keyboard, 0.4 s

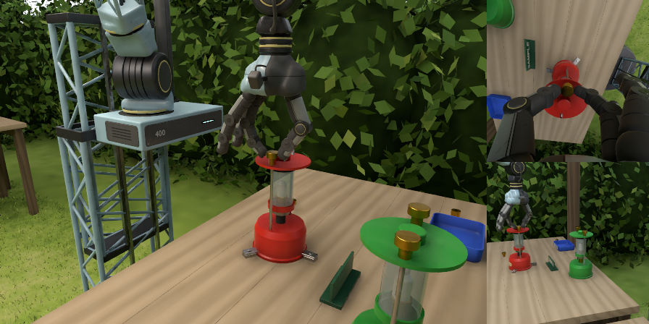R 57 179 646, 0 100 1, -88 -1 47, 23, tips 0 -25 175, 30 96 176, 0 21 178, -30 95 176. Camera 426, 0 31 95, 100 0 0

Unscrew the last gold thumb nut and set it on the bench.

> f1 z13 thumb 0 -7 2 index 0 19 -12 middle 0 8 0 ring 0 20 -12
